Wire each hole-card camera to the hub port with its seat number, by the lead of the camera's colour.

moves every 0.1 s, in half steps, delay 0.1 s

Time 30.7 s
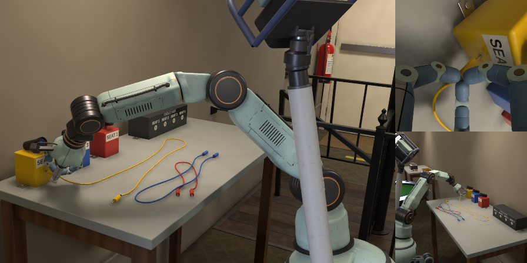C516 R406618544454579541507458590006t500490633i510506630m491507633e518550536

R497498497514496524500m504496497
R498500499506498516500t500504498i499499499
R497500501502498505500
hold
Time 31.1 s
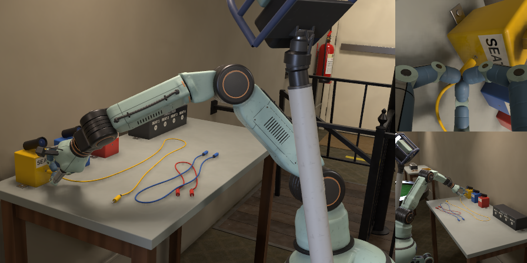C516 R406617543441567545512452587005t500491633i509505630m490507633e522546536

hold
hold
hold
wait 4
R494500504t500505497i498499499m507495495
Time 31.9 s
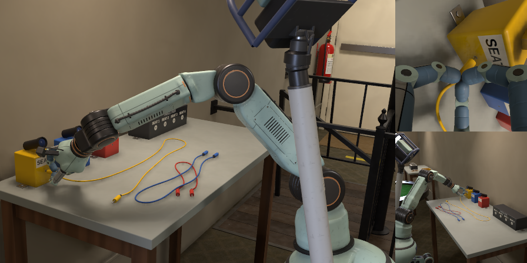C516 R405617543441567545512452587005t500491633i509505630m490507633e522546536

R489500506t500509494i493496495m511492491
R485500509t500513491i488493491m516489486
R485502509m517489486
R484502511t500513491
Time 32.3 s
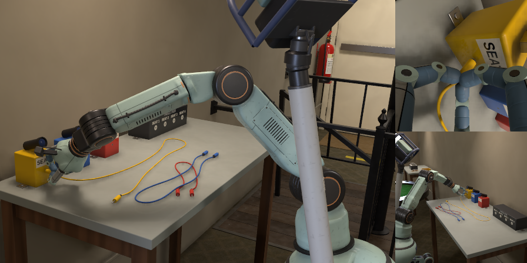C516 R404617543441567545512452587002t500491632i505503628m490507633e520547536

R481500513
R478500514
R479500513
hold
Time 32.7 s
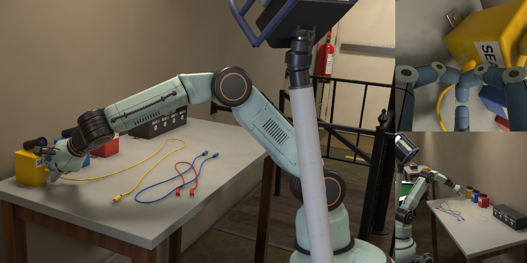C516 R403617544442567545511452587002t500491632i504503628m490507633e519548536

R479500513
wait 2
R488500508t500511494i496497497m514491490
R497500503t500509496i499498499m511493493
R500500500t500507496i501500500m509494494
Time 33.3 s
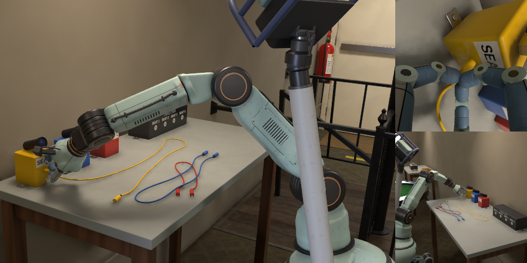C516 R403617544441567545511452587002t500491632i505503629m490507633e520547536

R503502499t500506497i501500500m507494495
Rt500501498i504501501m503496496
R504500500t500493500i509504502m496500498
Rt500487501i512506503m491503499
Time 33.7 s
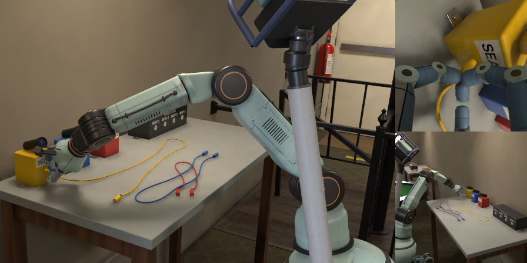C516 R404617544441567545512452587006t500490632i509505630m490507632e521547536

R506498496t500487501i510506503m490505501
R507496494t500493500
R509492495m497502501
R511486494m499500500
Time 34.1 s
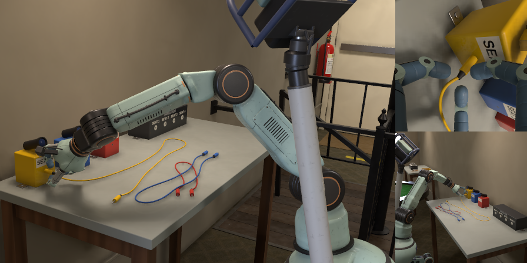C516 R405616543441567545512452587028t500478633i519511633m481511633e522546536

R514482493
R509488495
hold
R500500500
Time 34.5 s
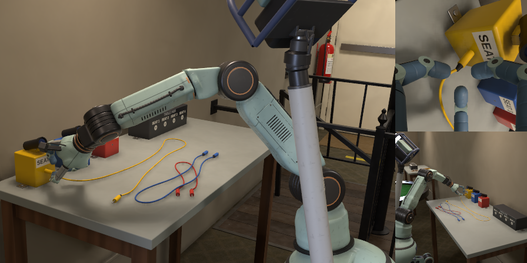C516 R407614542441567545512452587028t500478633i519511633m481511633e524544536

hold
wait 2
R507484499502496490500
R516466498505492478500
R528462495506484466500
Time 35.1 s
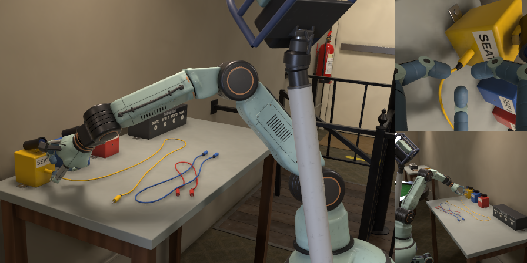C516 R409611542444570545507450586028t500478633i519511633m481511633e525543536

R537468495507476455500
R542472494504470451500
R544478495499466452500
R544484495494462454500
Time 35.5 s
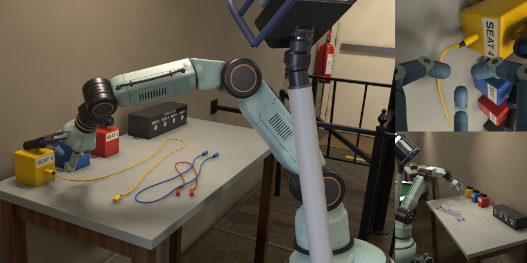C516 R417604541461583539474450582028t500478633i519511633m481511633e526542537

R543488497490460458500
R543490497487458464500
R543494497484454467500
R543498497480452471500
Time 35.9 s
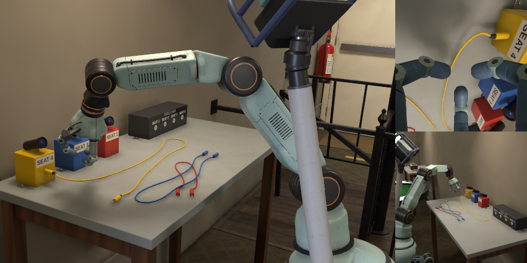C516 R427602539478595522437469571028t500478633i519511633m481511633e527541541

R543502497477452479500
R545502498474450484500
R545504498474448491500
R542508499473448497500
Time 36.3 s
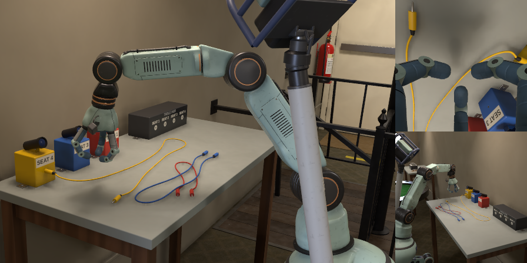C516 R437602538488599498411490545028t500478633i519511633m481511633e533537546

R543512497471448502500
R543516497470450509500
R543518497472452514500
R540520498475456517500
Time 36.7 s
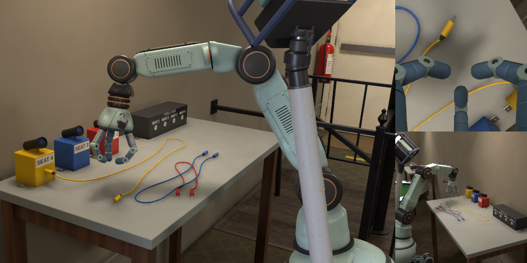C516 R447605536489595472401492510028t500478633i519511633m481511633e541533550

R536522498478462521500
R527526499481470518500
R520524500487478514500
R509516500494488508500
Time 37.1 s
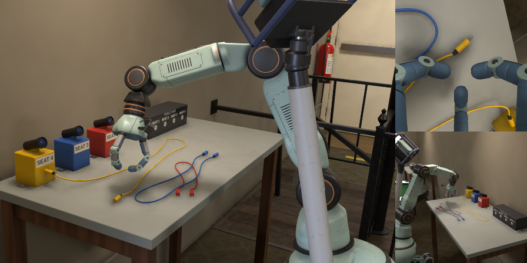C516 R454610535486588454404478486028t500478633i519511633m481511633e546531552

hold
hold
hold
R493522486500492500500t500503498i497498498m503498498
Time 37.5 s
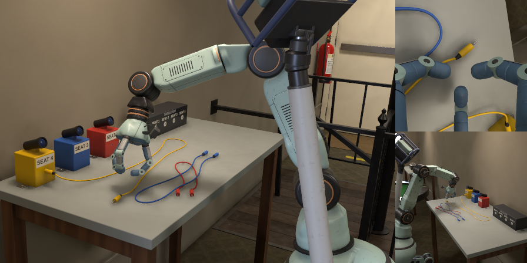C516 R455611535485587452405475484028t500478633i519511633m481511633e546531552

R488542473500486500500t500509495i488493493m512493493
R488550468t500504498i495497497m505497497
R491546470t500509495i488493492m512493492
R494538478500500500500t500499502i500500502m500500502
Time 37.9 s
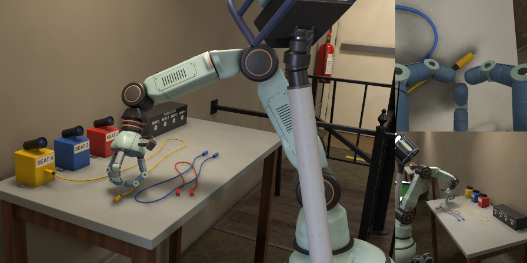C516 R453620530488587452406475478012t500484629i511507628m488506628e541533552

R497530488t500504499i494497498m506497498
R500520496t500495504i508505506m492505506
R500512500t500496503
Rm490505506
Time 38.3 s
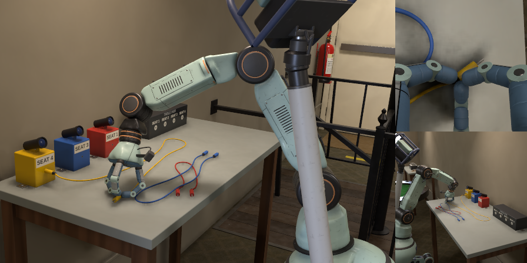C516 R452626528488587452406475478013t500484631i512507631m490507629e538535552

Ri504502502m493504505
Rt500497502m497501502
Rm497501502
hold
R501506498t500497502m497501502
R501508498t500503502i496497500m502498502
Rt500504501m503498501
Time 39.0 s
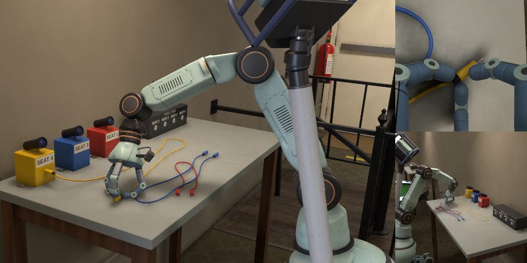C516 R452626528489587452406475477019t500483632i516509633m486509632e538535551

Rt500504501i495497500m503497501
Rt500504500m504497500
Rt500504500i496498501m504497500
Rt500499500i496498501m502499500
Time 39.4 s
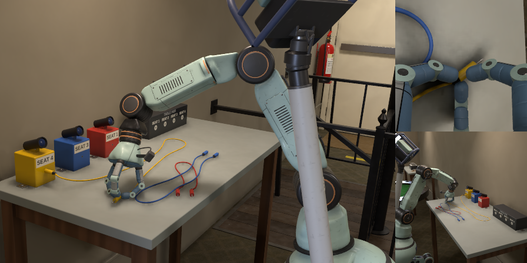C516 R452626527488587452406475478010t500488633i513507632m489506633e538535552

Rm500500499
hold
Ri499499501
Rt500503499i499499500m504498498
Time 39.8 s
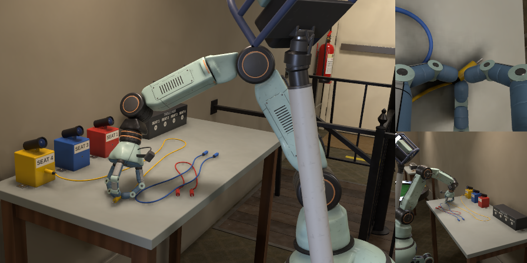C516 R452625527488587451406474478010t500487633i511506631m489506633e538535552

R501508498t500504498i497498499m506496497
R501502498
R501494498
R501484498
R500476500
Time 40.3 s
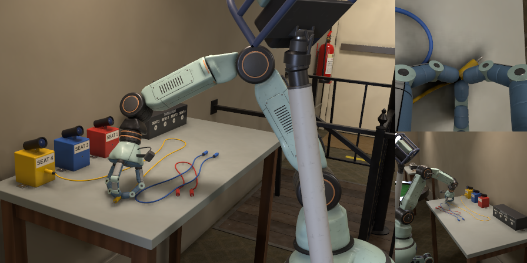C516 R452625527488587452406475478006t500488633i510505630m491506633e538535551

R499472502m503498498
R500472500
R502482501
hold
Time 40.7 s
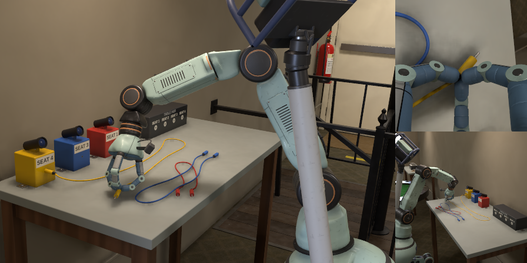C516 R452619527488587452406475478005t500489632i509505630m492506633e541533551

hold
hold
R505480518500504500500
R514462539500510500500
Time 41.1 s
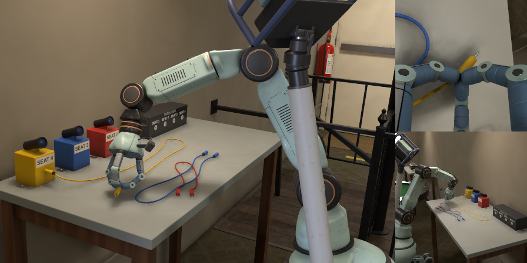C516 R453617529488587452406475479005t500489632i509505630m492506633e542533551

R526458566499516502500
R530466585499522502500
R534470596499524502500
R536472597499526502500m504497497
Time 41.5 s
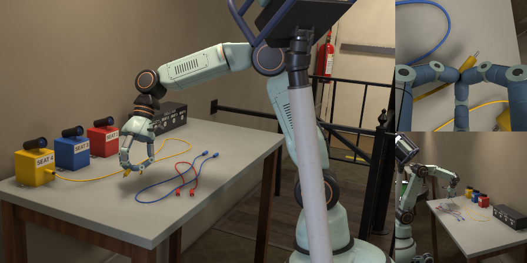C516 R458610544480586453404474491005t500489632i509505630m492506633e549529553

R536476597499528502500
R535478599499530502500t500503498i499500500
R535480599499530502500
R535482599502530501500
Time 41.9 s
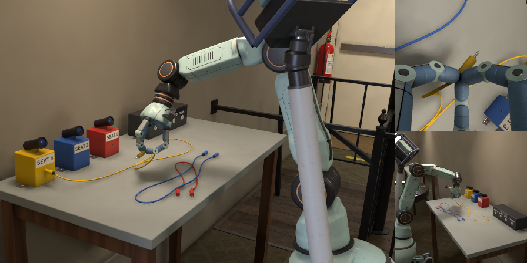C516 R465604566469585457405472513005t500489632i509505630m492506633e557526553

R535486599502532501500
R535490599499532502500
R535492599499532502500
R535492599501532503500
